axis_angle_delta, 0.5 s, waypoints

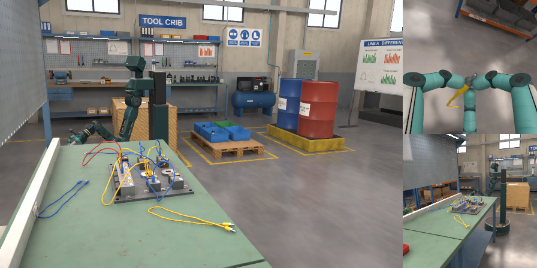R 567 93 768, 68 -33 -65, -44 -90 0, 11, tips 0 -17 135, 11 6 135, -10 6 135. Base. Camera 576 2410 1414, -40 -88 -24, -91 41 2

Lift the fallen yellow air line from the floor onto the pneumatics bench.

position: 1.3 3.6 18.6; rotation: -0.25 -0.74 0.63 23.5; gripper: 0.0; thumb: 0.0 1.2 -0.8; index: -0.4 -0.9 -0.5; middle: 0.1 -0.9 -0.4
